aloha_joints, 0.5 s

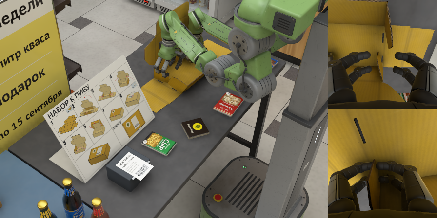R joints -12 6 22 79 132 126 70, 525 -111 -2, 11 -3 -99, 23 97 0, 0, tips 18 -21 126, 18 -5 126, -18 -2 129, -18 -18 128. L joints -12 -18 81 44 51 -136 -27, 484 113 90, 0 0 -100, 0 100 0, 48, tips 19 32 131, 18 -32 132, -18 -32 131, -18 32 132. Torso joints 707. Base. Camera -436 1265 1298, 45 -55 -70, -77 -64 0
[-0.207, -0.323, 1.410, 0.777, 0.894, -2.377, -0.470, 0.38, 0.019, 0.032, 0.131, 0.018, -0.032, 0.132, -0.018, -0.032, 0.131, -0.018, 0.032, 0.132, -0.218, 0.106, 0.377, 1.380, 2.310, 2.207, 1.225, 0.00, 0.018, -0.021, 0.126, 0.018, -0.005, 0.126, -0.018, -0.002, 0.129, -0.018, -0.018, 0.128, 0.707, 0.000, 0.000, 0.000]

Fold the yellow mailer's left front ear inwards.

[-0.205, -0.284, 1.249, 0.808, 0.790, -2.220, -0.589, 0.44, 0.019, 0.035, 0.136, 0.018, -0.036, 0.136, -0.018, -0.036, 0.136, -0.018, 0.036, 0.136, -0.213, 0.106, 0.351, 1.375, 2.343, 2.161, 1.257, 0.00, 0.018, -0.017, 0.127, 0.018, -0.010, 0.123, -0.018, -0.010, 0.124, -0.018, -0.012, 0.126, 0.706, 0.000, 0.000, 0.000]
